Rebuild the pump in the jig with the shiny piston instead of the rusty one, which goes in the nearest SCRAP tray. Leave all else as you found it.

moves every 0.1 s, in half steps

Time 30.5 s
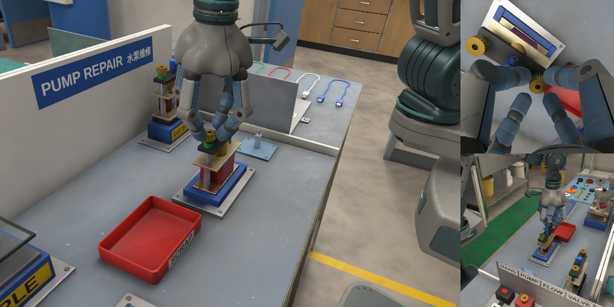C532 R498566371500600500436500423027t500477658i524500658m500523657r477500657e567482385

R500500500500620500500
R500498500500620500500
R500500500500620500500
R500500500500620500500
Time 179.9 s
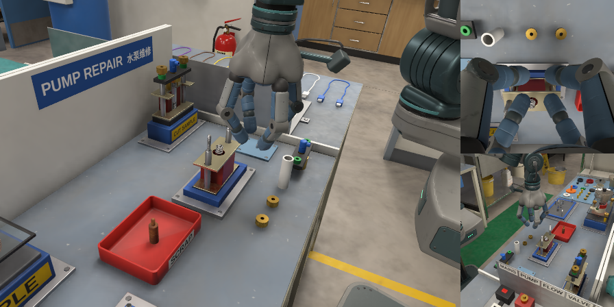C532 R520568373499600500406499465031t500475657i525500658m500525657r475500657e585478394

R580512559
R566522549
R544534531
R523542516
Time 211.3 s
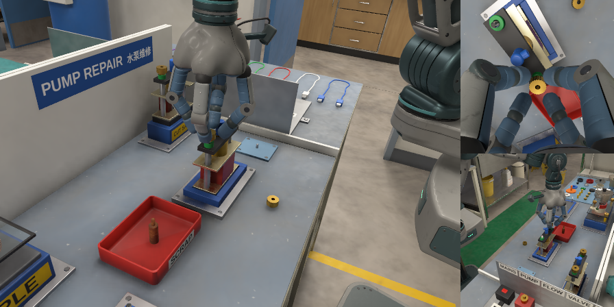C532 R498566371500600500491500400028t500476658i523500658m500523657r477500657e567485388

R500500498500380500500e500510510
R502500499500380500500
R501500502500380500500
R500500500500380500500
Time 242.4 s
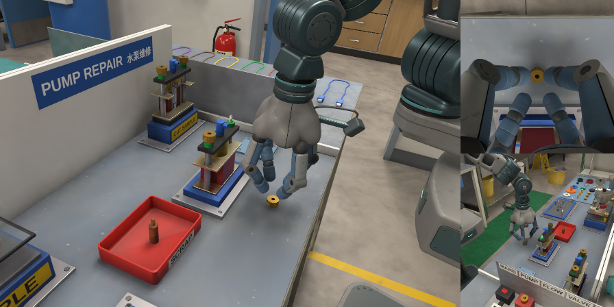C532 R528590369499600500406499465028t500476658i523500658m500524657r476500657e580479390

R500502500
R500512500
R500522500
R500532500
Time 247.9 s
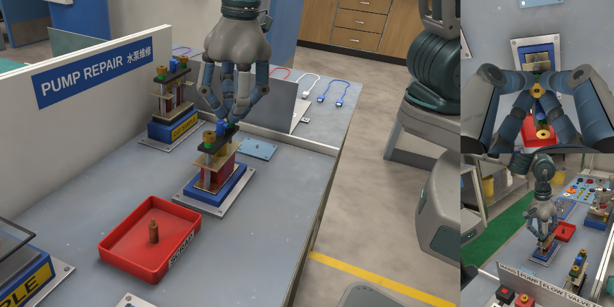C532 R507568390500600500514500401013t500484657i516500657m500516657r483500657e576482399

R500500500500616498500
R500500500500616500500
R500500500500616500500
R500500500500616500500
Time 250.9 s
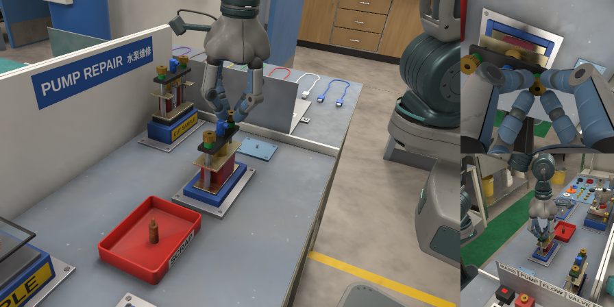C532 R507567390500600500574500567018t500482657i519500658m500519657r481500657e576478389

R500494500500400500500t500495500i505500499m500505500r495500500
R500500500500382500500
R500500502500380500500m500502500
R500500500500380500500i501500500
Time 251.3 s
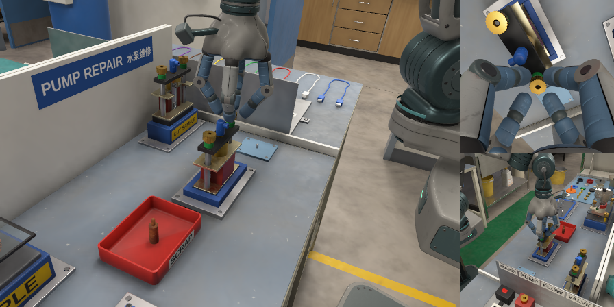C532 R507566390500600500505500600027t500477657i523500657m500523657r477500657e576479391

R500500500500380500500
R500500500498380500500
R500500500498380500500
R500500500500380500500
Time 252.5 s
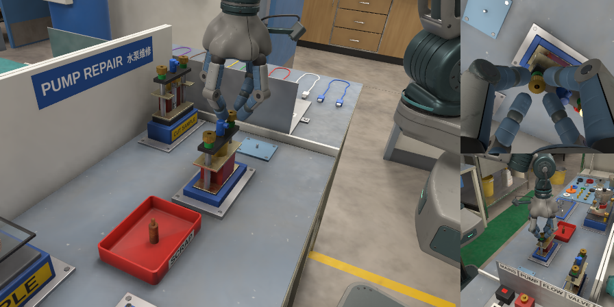C532 R507566390500600500448500415027t500477657i524500657m500523657r477500657e576481397

R502500500500380500500
R500500500500380500500
R500500500500380500500
R500500500500380500500
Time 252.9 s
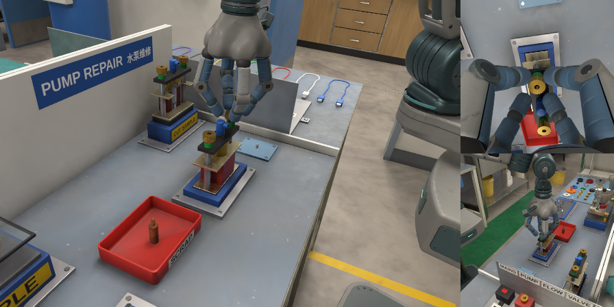C532 R507566390500600500533500406027t500477657i524500657m500523657r477500657e576481398

R500500500500380500500
R500502500500378500500
R500504500500386500500
R500506500500418500500
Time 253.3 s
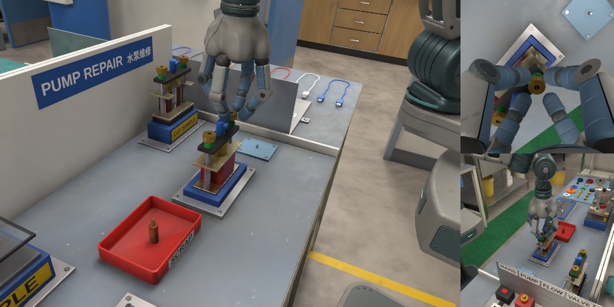C532 R507567390500600500593500464027t500477657i524500657m500523657r477500657e576482399

R500510500500454500500
R500508500500480500500
hold
hold
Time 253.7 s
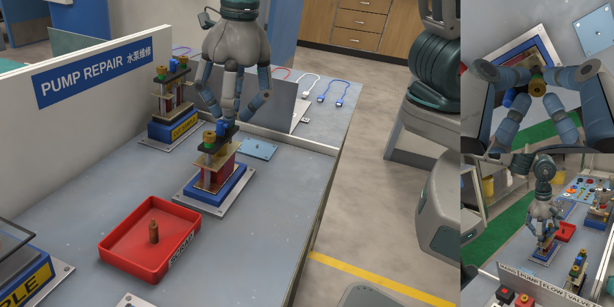C532 R507568390500600500599500485027t500477657i524500657m500523657r477500657e576483399

Rt500505500i496500500m500496500r504500500
R500500500500502500500
R500500500500504500500t500505500i496500500m500496500r504500500
R500500500500508500500t500505500i496500500m500495500r505500500
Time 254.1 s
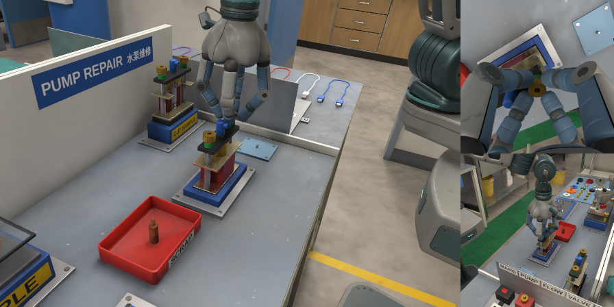C532 R507568390500600500599500483019t500481658i520500657m500519657r481500657e576483399

R500500500500514500500t500499500i496500500
R500500500500526500500t500499500i498500500m500501500r505500500e503504505
R500500500500564500500t500507497i492500496m500492496r508500496
R500500502500600500500t500514494i483500491m500483491r516500491
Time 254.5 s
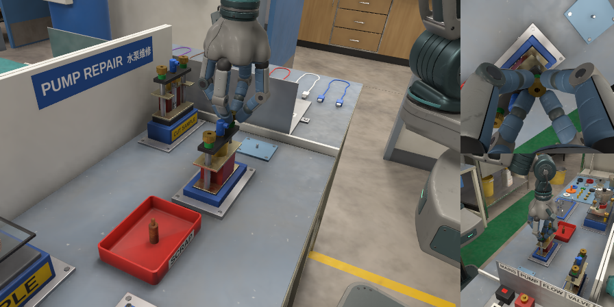C532 R507568390500600500587500451015t500483657i518500657m500517657r483500658e576483400

R500500500500618500500t500517491i477500486m500476486r523500485
R502498500500622500500
R502498500500624500500m500478487r522500487
R502498500500624500500
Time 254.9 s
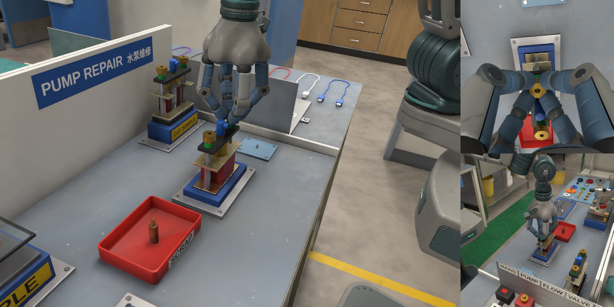C532 R507568390500600500516500401013t500484657i517500656m500516657r484500657e576482399

R500498500500624500500
R500498500500622500500
R500498500500622498500
R500498500500622498500
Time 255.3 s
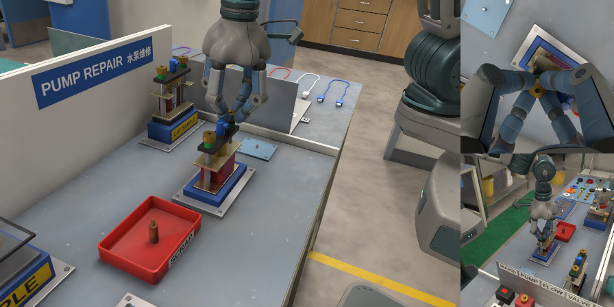C532 R507568390500600500433500426013t500484657i517500656m500516657r484500657e576481397

R500498500500624500500
R502498500500624500500
R500498500500622500500
R500498500500622500500e501500496
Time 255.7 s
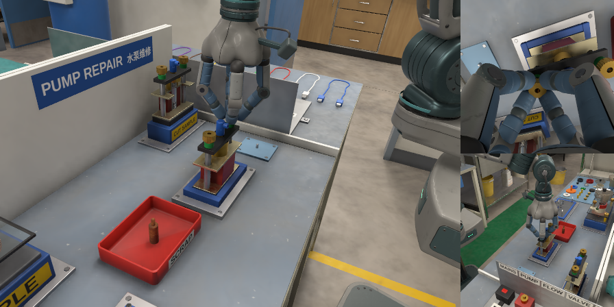C532 R507568390500600500400500506013t500484657i517500656m500516657r484500657e575480395

R500498498500622500500
R500498500500622500500
R500498500500624500500
R500498500500624500500
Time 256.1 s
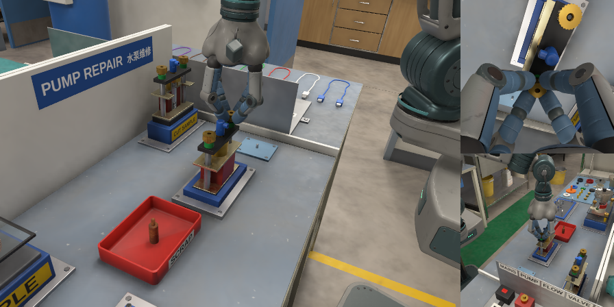C532 R507569390500600500443500582013t500484657i517500656m500516657r484500657e575480394

R500498500500622500500
R500498500500622500500
R500498500500622500500
R500498500500622500500
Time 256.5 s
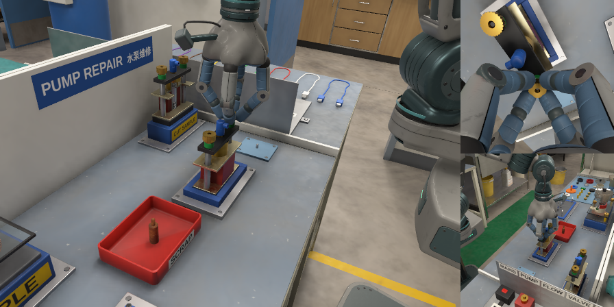C532 R507569390500600500528500596013t500484657i517500656m500516657r484500657e575479391

R500498500500624500500e500496492
R500498500500616500500
R502498500500572500500
R500498500500528500500
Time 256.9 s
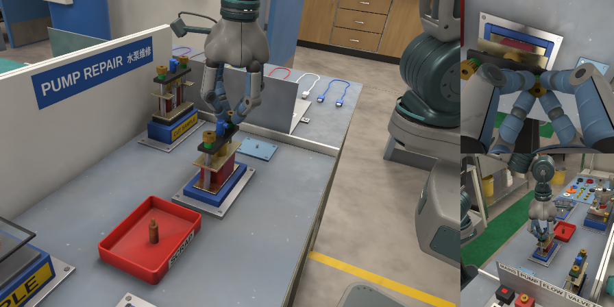C532 R507569390500600500581501558013t500484657i517500656m500516657r484500657e575478389

hold
hold
R500498500502496500500t500512494i484501491m500483490r516501491
R500496500500492500500t500504498i494500497m500494497r506500497
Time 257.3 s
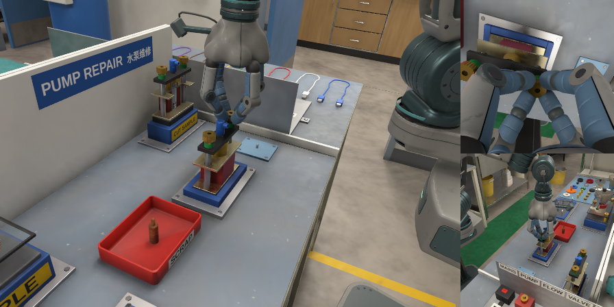C532 R507569390500600500581500559014t500484657i517500657m500517657r484500657e575478389

R500490500500486500500t500499500i501500500m500501500r499500500
R502484500500472500500t500497500i503500500m500503500r497500500
R502486499500436500500t500496500i504500500m500504500r496500500
R502494500500400500500
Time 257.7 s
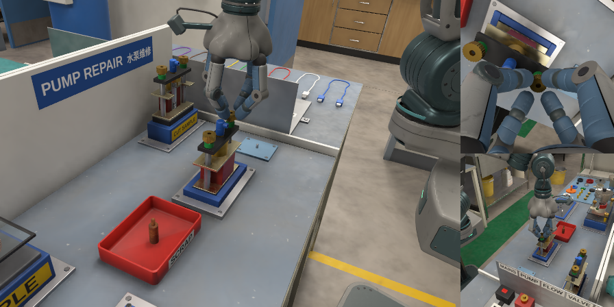C532 R507566390500600500556500583021t500480657i521500657m500520657r480500657e576478389

R500500502500384500500t500497500m500503500r497500500
R500500500500380500500t500498500i502500500r497500500
R500500500500380500500m500502500
R500500500500380500500
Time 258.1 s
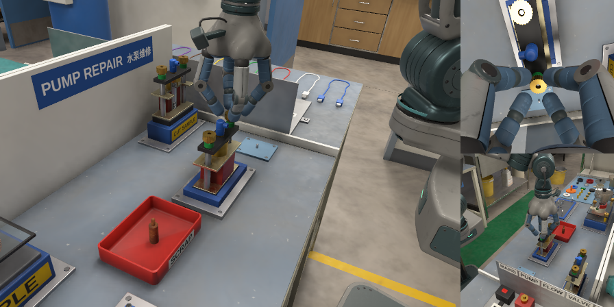C532 R507566390500600500472500596026t500477657i523500657m500523657r477500657e576479392

R500500500500380500500t500499500
R500500500500380500500
R500500500500380500500
R500500502500380500500
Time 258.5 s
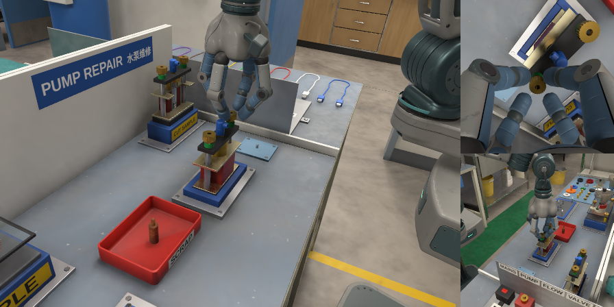C532 R507566390500600500408500540028t500476657i523500657m500523657r477500657e576479394

R500500500500378500500
R500500500500380500500
R500500500500380500500
R500500500500380500500
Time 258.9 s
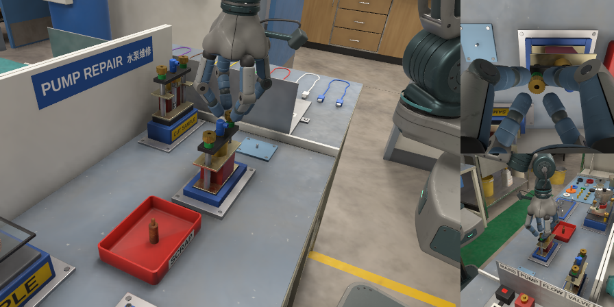C532 R507566390500600500411500454028t500476657i523500657m500523657r477500657e576480396

R500500500500380500500
R500500500500380500500
R500500500500380500500
R502500500500380500500
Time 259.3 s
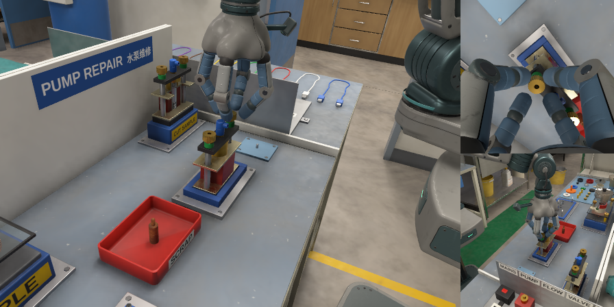C532 R507566390500600500478500402028t500476657i523500657m500523657r477500657e576481398

R500500500500380500500
R500500500500380500500
R500500500500380500500
R500500500500380500500
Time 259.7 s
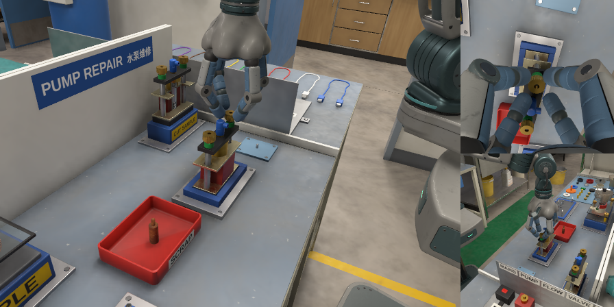C532 R507566390500600500562500421028t500476657i523500657m500523657r477500657e576482399

R500502500500378500500
R500504500500386502500
R500508500500418502500
R502510500500454500500
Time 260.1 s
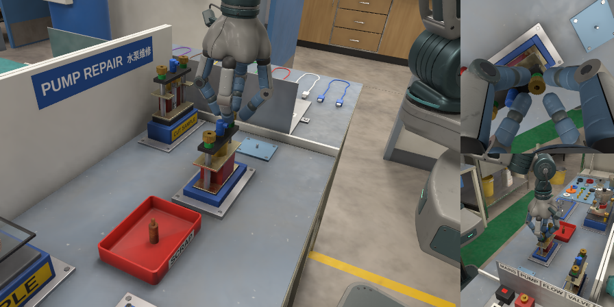C532 R507568390500600500598500480028t500476657i523500657m500523657r477500657e576483400

R500508500500480500500
hold
hold
R500500500500502500500t500504500i496500500m500496500r504500500
R500500502
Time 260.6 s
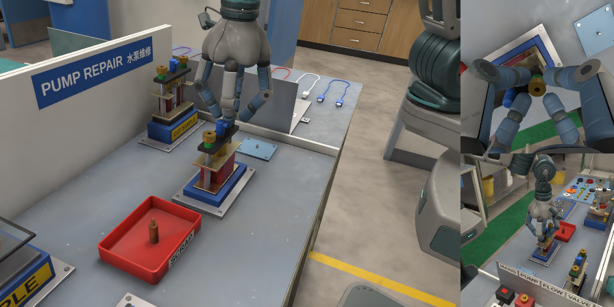C532 R507568390500600500599500485026t500477657i522500657m500523657r477500657e576483400

R500500502500504500500t500504500m500496500r504500500
R500500500500508500500t500504500i496500500m500496500r504500500
R500500500500514500500t500504500m500496500r504500500
R500500500500526500500t500499500i499500500m500496500r505500500e501504504
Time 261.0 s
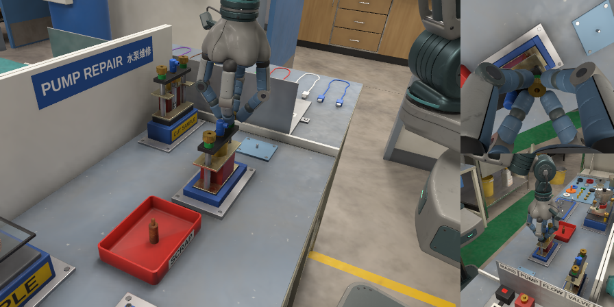C532 R507568390500600500598500479018t500482658i519500657m500518657r482500658e576483400

R500500500500564500500t500503498i495500497m500495497r505500497
R502500500500600500500t500509495i486500493m500486493r513500493
R500500500500618500500t500515492i479500488m500479488r521500487
R500500500500622500500t500515492i478500487m500479487r522500486
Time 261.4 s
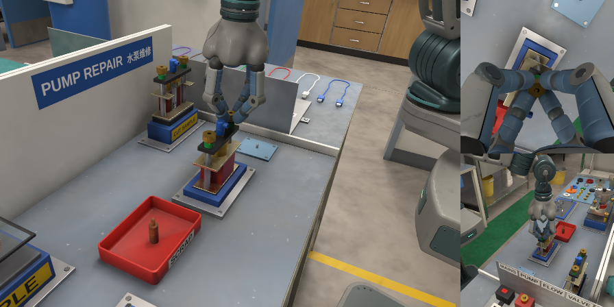C532 R507569390500600500567500425014t500483656i517500656m500516657r483500657e576483400

R500498500500624500500i479500488r522500487
R500498500500624500500
R500498500500624500500m500480488
R502498500500622500500
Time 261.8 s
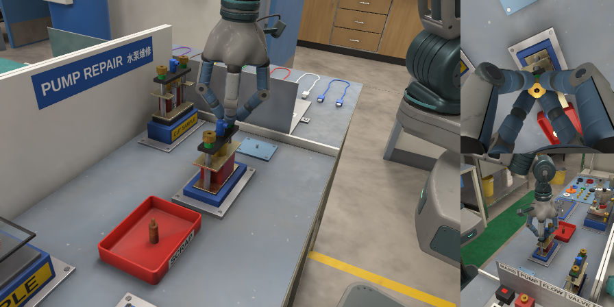C532 R507569390499600500482500402014t500483656i516500656m500516656r484500657e576482398

R502498500500622498500
R502498500500622498500
R500498500500624500500
R500498500500624500500
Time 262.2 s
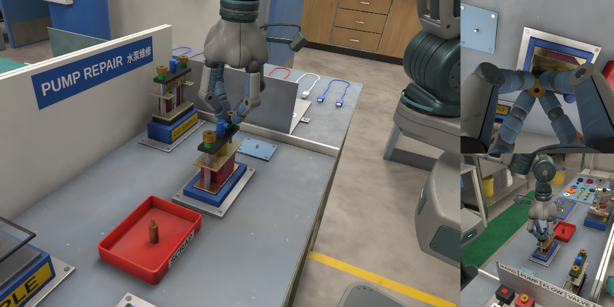C532 R507569390500600500412500452014t500483656i516500656m500516656r484500656e575481396

R500498500500622500500e500500498
R500498500500622500500
R500498500500622500500
R500498500500622500500
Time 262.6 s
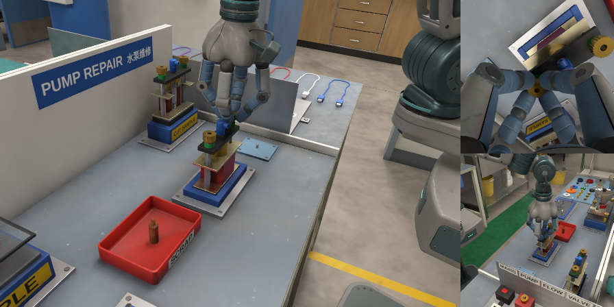C532 R507569390500600500408500539014t500483656i516500656m500516656r484500657e575480395

R500498500500622500500
R500498500500624500500
R500498498500624500500
R500498498500622500500
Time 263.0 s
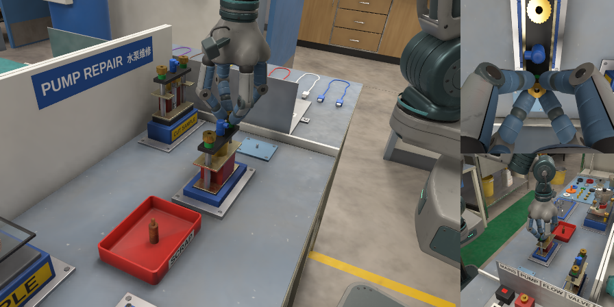C532 R507569390500600500474500596014t500483656i516500656m500516656r484500657e575479393

R500498498502622500500
R500498500502622500500
R500498500500622500500
R500498500500614500500e500498492
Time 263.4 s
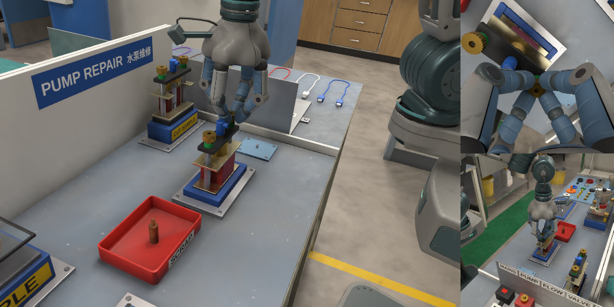C532 R507569390500600500558500581014t500483656i516500656m500516656r484500657e575479390

R500498498500574500500
hold
R500498500500504500500t500514493i479499488r522499487
Ri479499488r522499487
Rt500510495i484499491m500484491r517499491
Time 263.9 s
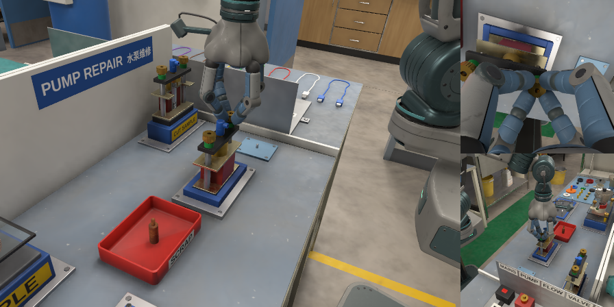C532 R507569390500600500582500558014t500483656i516500656m500516656r484500657e575479389

R500498500500498500500t500504498i495500497m500495497r506500497
R500496500500494500500t500499500i501500500m500501500r499500500
R500490500500486500500t500497500i503500500m500503500r497500500
R500484500500472500500t500497500i503500500m500503500r497500500
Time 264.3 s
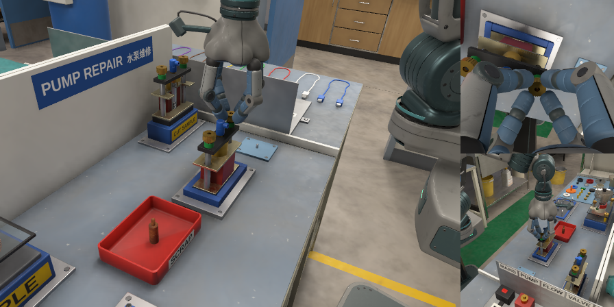C532 R507567390500600500577500564019t500481656i519500656m500519657r481500657e575479389

R500486500500436500500
R500494500500400500500i502500500m500502500r497500500
R500500500500384500500t500498500i502500500m500503500
R500502500500380500500t500498501i502500501
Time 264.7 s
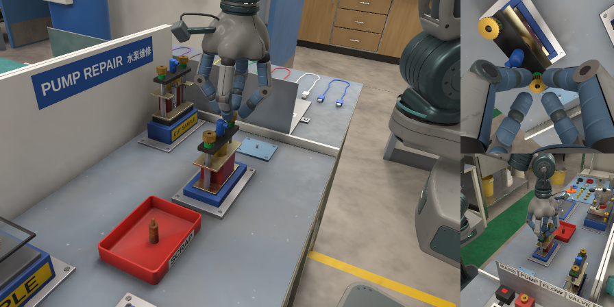C532 R507566390500600500516500599024t500478657i522500656m500522657r478500657e576479391

R500500500500380500500t500498501i502500501m500502501r498500501
R500500500500380500500
R502500500498380500500r499500500
R500500500498378500500
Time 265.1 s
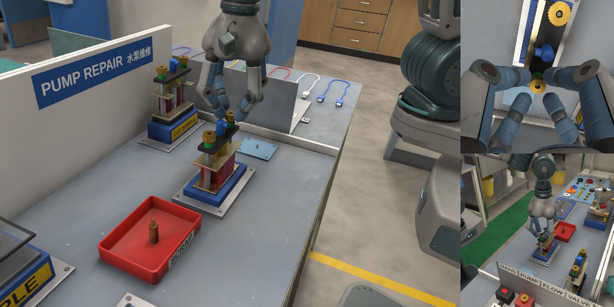C532 R507566390500600500434500575027t500477657i523500657m500523658r477500657e576479394

R500500502500378500500
R500500500500380500500
R500500500500380500500
R500500500500380500500
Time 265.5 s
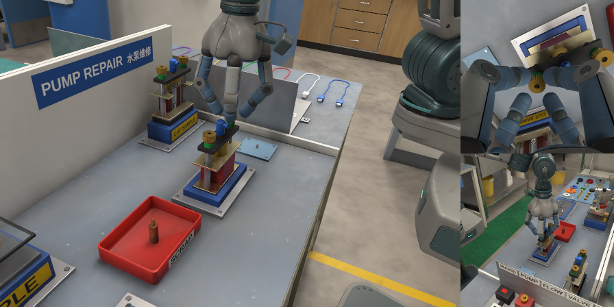C532 R507566390500600500400500496027t500477657i523500657m500523658r477500657e576480396

R500500500500380500500
R500500500500380500500
R500500500500380500500
R500500500500380500500
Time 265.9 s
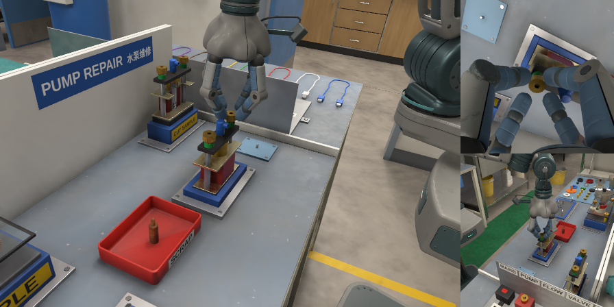C532 R507566390500600500439500421027t500477657i523500657m500523658r477500657e576481397

R502500500500380500500
R500500500500380500500
R500498500500380500500
R500500500500380500500
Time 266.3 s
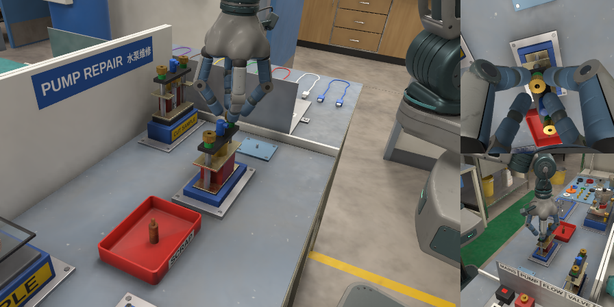C532 R507566390500600500522500403027t500477657i523500657m500523658r477500657e576482398

R500500500500380500500
R500500500500380500500
R500502500500380500500
R500506500500386500500
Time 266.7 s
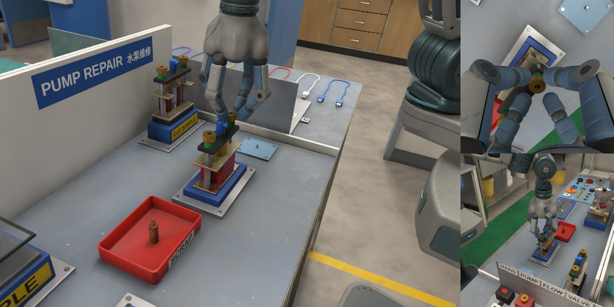C532 R507567390500600500589500455027t500477657i523500657m500523658r477500657e576482399

R500510500500418500500
R500512500500454500500
R501508502500480502500
hold
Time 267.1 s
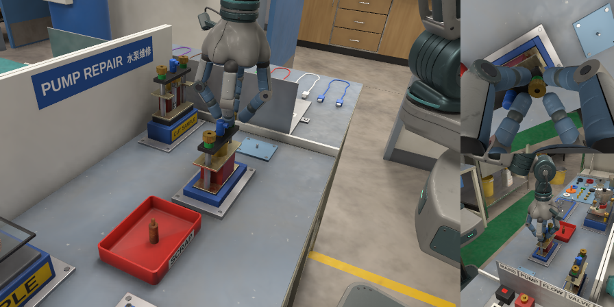C532 R507569390500600500599500485027t500477657i523500657m500523658r477500657e576483400

hold
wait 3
Rt500505500i495500500m500495500r504500500
R500500498500502498500
R500500500500504498500t500505500i495500500m500494500r504500500
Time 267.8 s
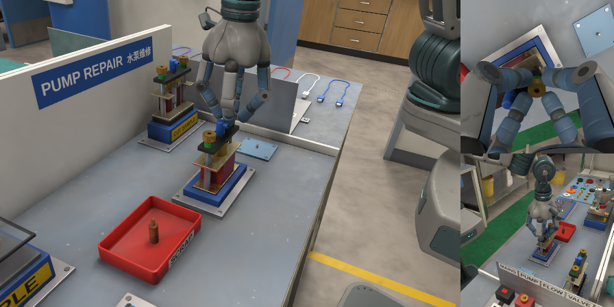C532 R507569390500600500599500484020t500480658i520500657m500520658r479500657e576483400

R500500500500506500500i495500500m500494500r504500500
R500500500500514500500t500499500i500500499m500499500r504500501
R500500500500528500500t500503499i496500498m500495498r503500499e501506504
R500500500500564500500t500510495i487500493m500486492r512500493
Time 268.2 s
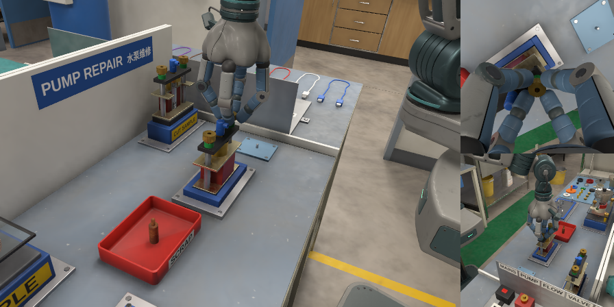C532 R507569390500600500596500473018t500481658i519500657m500518658r482500658e576483400

R500500500500600502500t500513494i482500491m500481490r516500491
R500500500500618500500t500513493i481500490m500480489r518500490
R500498500500622500500t500514493i479500489m500478488r519500489
R500498500500624500500t500515492i478500487m500476486r521500487
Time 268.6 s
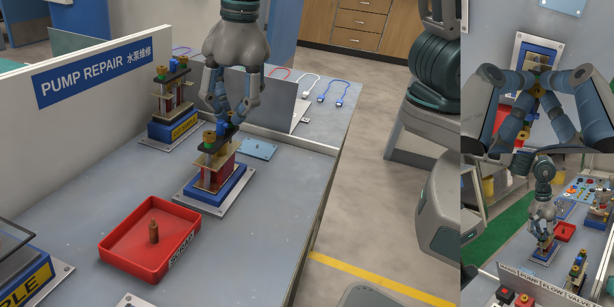C532 R507569390500600500548500412014t500483657i516500657m500516657r483500657e576483399

R500498500500624500500
R500498500500622500500
R500498500500622500500
R500498500500624500500
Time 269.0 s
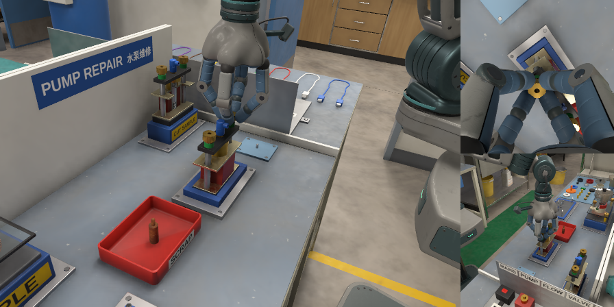C532 R507569390500600500461500408014t500483657i516500657m500516657r483500656e576482398

R500498500500624500500
R500498500500622500500
R500498500500622500500
R500498500500622500500
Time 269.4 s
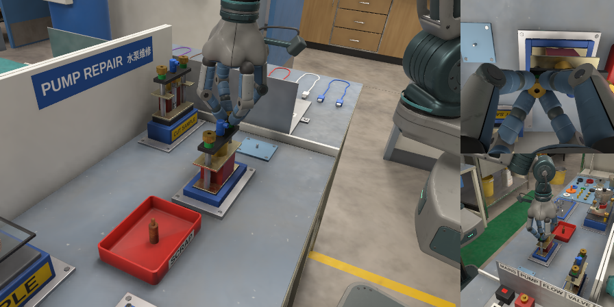C532 R507569390500600500404500473014t500483657i516500657m500516657r483500656e575481396

R500498500500622500500e499498498
R500498500500624500500
R500498500500624500500
R500498500500622500500
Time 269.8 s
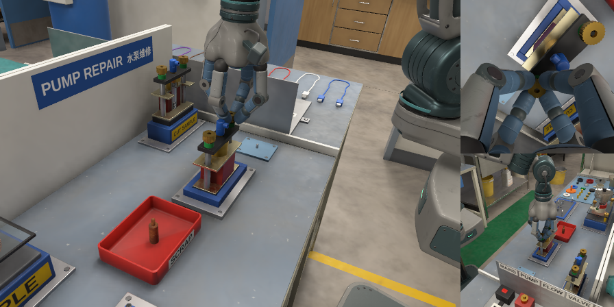C532 R507569390500600500419500559014t500483657i516500657m500516657r483500656e575480395

R500498500500622500500
R500498500500622500500
R500498500500622500500
R500498500500624500500
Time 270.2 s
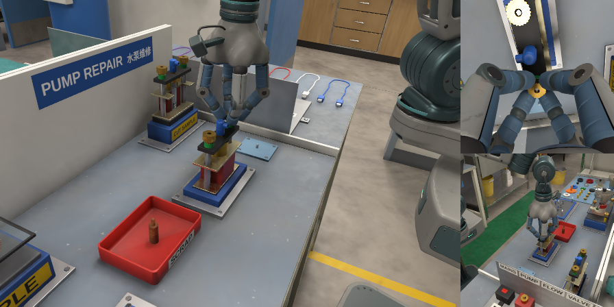C532 R507569390500600500495500600014t500483657i516500657m500516657r483500656e575479392

R500498498500624500500
R500498498500622500500
R500498498500614500500e500498492
R500498500500572500500
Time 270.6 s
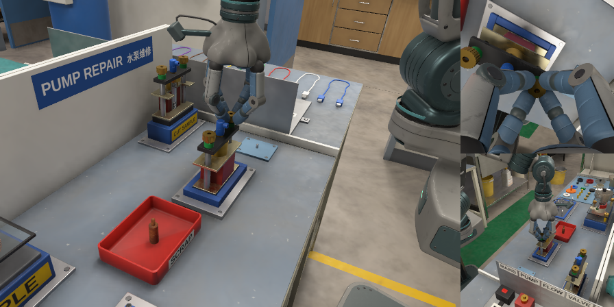C532 R507569390500600500574500567014t500483657i516500657m500516657r483500656e575479390

R500498500500528500500
Rt500512494i482499490m501480488r518499490
Rt500510495i485499492m501483491r514499492
R500498500500498500500t500508496i488499494m500486493r512499494
